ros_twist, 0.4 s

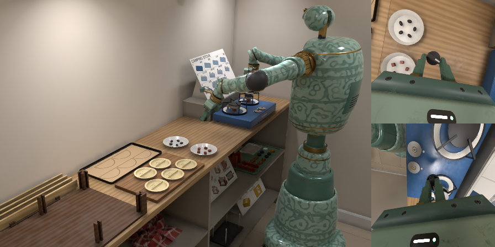R 456 -54 1042, 1 0 -100, 85 52 1, 10. L 435 449 999, 47 6 -88, 13 -99 0, 34. Base. Camera -691 1955 1706, 60 -71 -37, -77 -64 0

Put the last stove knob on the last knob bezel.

right_twist: {linear: {x: -0.087, y: -0.021, z: -0.011}, angular: {x: -0.01, y: 0.00, z: 1.40}}
right_gripper: {position: 0.000}
left_twist: {linear: {x: -0.019, y: -0.175, z: 0.000}, angular: {x: 0.00, y: 0.01, z: -1.39}}
left_gripper: {position: 0.023}
cmd_vel: {linear: {x: 0.000, y: 0.000}, angular: {z: 0.000}}
